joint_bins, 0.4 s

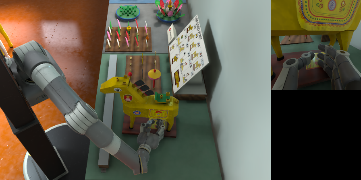R joints 85 92 23 67 20 86 -84, 480 -386 51, 79 58 -20, 59 -81 0, 8, tips 0 -16 176, 30 15 179, 0 15 178, -30 17 178. Torso joints 824. Base. Camera -23 -949 1266, 35 52 -78, 82 -57 -1

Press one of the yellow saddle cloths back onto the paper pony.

130 127 128 129 128 127 127 13 128 128 128 128 128 128 128 128 128 128 121 128 128 128 128 128
